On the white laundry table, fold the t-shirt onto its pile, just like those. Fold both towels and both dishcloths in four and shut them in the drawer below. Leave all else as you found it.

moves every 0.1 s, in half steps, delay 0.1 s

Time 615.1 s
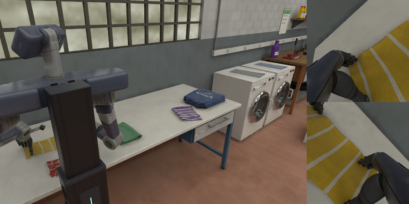C523 R357699544498600502424497564096t516492623i521604625m504607625r487607622l472604602e447666496 L310698515499600502563502422096t515514621i521394624m504394625r488393622l472396602e303641419

R518500480t499500500 L519500477500496500500t500499502
R518502480501496502500 L519500477t500497502e504502488
R516500481 L520500476497498499500e502502487
R516500481500498500500 L519500474498496501500t500498501e505506485
R517502482500498500500 L520500476500496500500
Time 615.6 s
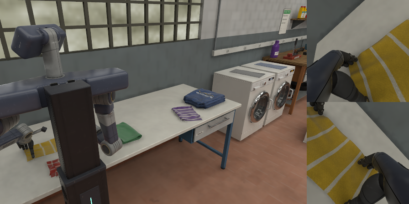C523 R361698539497600502421497562096t515492623i521604625m504606625r487607622l472604602e447667483 L315698509499600501565502424096t515513623i521394624m504393625r488393622l472396602e305643414

R517500485502496499500 L519500477
R512500488
R504502495500500500500t501500500 L504500495
hold
hold
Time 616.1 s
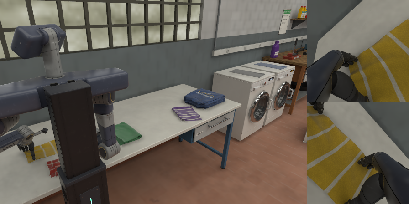C523 R363699536498600502420497561096t515492623i521604625m504606625r487607622l472604602e446667474 L318698505499600501566502425096t515512623i521394624m504394625r488393622l472396602e306644411

R502492499 L503494501t501500500
R502486499 L502486499
R502482499t500498500 L502482499
R502480499501498502500t499500501i500498500m500496500r500496500l500497502 L502480499t499497501i500504501m500504500r500504500l500502501
R502468503501490502500 L500468496501512502500t499497501
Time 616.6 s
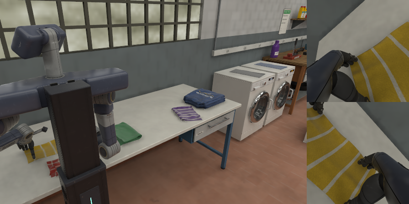C523 R363696536498600502420497560096t516491623i521604625m504606625r487607622l472604602e446667476 L318696505499600501566501425096t516512623i521394624m504394625r488393622l472396602e306644411

R503458510501480502500t499505501i500498500 L498456492501524502500t499493501i500507501m500504500l500503501
R504454514500476500500i500500499m500495500r500496499l500496502e514500569 L497452490501530502500t500496501i500503501m500501500r500506500l499503502e467454476
R504452514500476500500t500505500i500497499m500495500e517496578 L497452490503530501500t500492502i499505501m500502500r500507500l499503501e466450474
R506452513498478501500t500504500i500497499m500495500r500496500e518492576 L498452489502530499500t500498500i500503500m500504500r500502500l499502501
R505452511499478503500t500504500i500495498m500495500r500494500l500495502e514488573 L500452488502530499500t500493499i500508499m500509500r500504500
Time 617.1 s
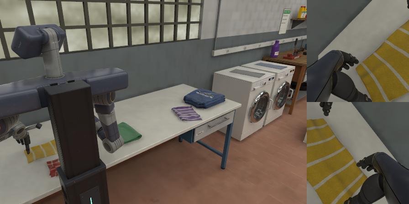C523 R364684539497600502410496544085t515497625i521595627m504599625r487599621l472599605e448667489 L317684503498600503547503412087t515503625i521402626m504399625r488403622l472404606e299634406

R505452511501476502500t500504500i500500499m500495500l500493503 L498452489503530501500t500499500i500499500m500502500
R505452511501476502500t500508500i500497500m500492500r500492500 L498452489503530501500t500488501i500506501m500504500r500506500l501503501
R505452511499476503500t500504500i500495500m500495500l500494502 L497452490501530502500t500497499i500504500m500505500r500504500l501504502
R506454513498478501500t500504500i500496500m500495500r500495500 L497456490501526502500t500495499i500509499m500510500r500505500l500507502
R502472508500488500500t500503500i500497500m500496500r500496500 L499472494502516499500t500502499i500500499m500505500r500505500
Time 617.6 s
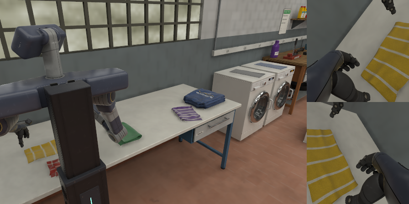C523 R364671542495600501403495523070t515504625i521589626m504590625r487590622l472590609e452663507 L315671501498600505520505402070t515494625i521411626m504408625r488408622l473407608e292619400

R501490502500496500500t500501500i500501500m500499500 Lt500498500i500503500m500505500r500505500
Rt500507500i500496500m500498500 L501500497500500500500t500493500i500504500m500502500
Rt500502500i500498500 L502500499t501481499i500511500m500504500
Rt500507500i500497500m500497500 Lt500501500i500501500m500501500
Rt500499500i500500499m500499500 Lt500506500i500497500
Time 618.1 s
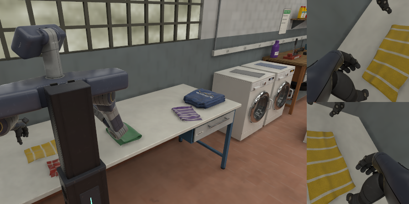C523 R365668543495600501402495519061t515510625i521585626m504586625r487587622l472588609e452660513 L315669500499600505515506401051t515483625i521419626m504415625r488414622l472412609e291615398

R502502499t500498500i500500499 Lm500499500
R503502498i500501500
hold
hold
hold
R482504497500488500500i500499500r500499500l500499500 L509506495500514500500t500498500i500501500m500501500l500501500e495480499
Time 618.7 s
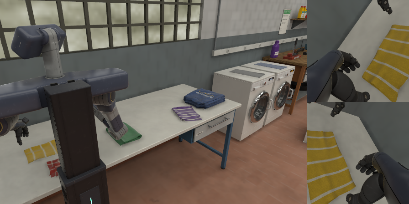C523 R365669543495600501402495519062t515508625i521586625m504585625r487587622l472588609e452661512 L315669500499600505515505401062t515492625i521415626m504415625r488414622l472412609e291615398

R463510492500478500500r500498500 L514512492500528500500t500494500i500503500m500502500r500501500e492468498
R456512489500474500500t500505500i500497500m500499500 L514514492498532501500t500499500i500501500m500501500
R455512488500472500500t500501500i500499500l500499500 L516514492498532501500t500495500i500504500m500502500r500502500l500501500
R456510489501472502500t500504500i500497500m500498500 L516512492500534500500t500502500i500499500m500501500r500501500
R456512489501474502500t500499500i500499500r500499500l500499500 L515512491500534500500t500500499i500501500r500501500
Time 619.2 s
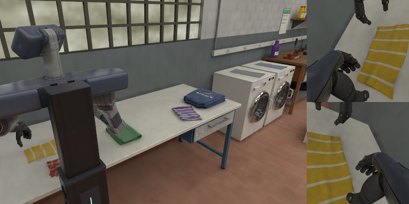C523 R355672541496600500400496500058t515511625i521584625m504585625r487585622l472587609e448657521 L318672499499600505492504400057t515489625i521417626m504416625r488415622l472413609e289608398

R456512489500474500500 L515512491500532500500t500502500i500499500
R458512488500474500500t500500499r500499500l500499500 L516514492500532500500t500499500i500501500r500501500l500501500
R456510489500474500500r500499500 L515514493500532500500t500501500i500500499
R456510489500472500500i500499500r500499500l500499500 L515514491498532501500t500499500i500501500r500501500e498504513
R456512489501472502500m500499500 L515514491498532501500m500501500e500512512
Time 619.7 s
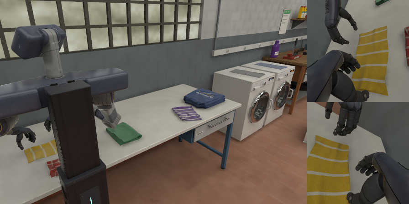C523 R343675538497600499403496475057t515511624i521583625m504583625r487584622l472585609e439651529 L322676497501600504462504408057t515489625i521418625m504417625r488416622l472415609e288603400

R459512490501474502500t500501501r500499500l500499500 L516512492500532500500m500501500r500501500l500501500e502522511
R459512490500474500500m500499500r500499500 L517512494500532500500t500495500i500503500m500501500r500501500e502526511
R458512488500476500500m500499500 L515512493500532500500t500499500i500501500m500501500e503526512
R464514482500482500500 L512514497500522500500t500501500e502520515
R472518477500490500500 L509518499500512500500t500502500i500499500
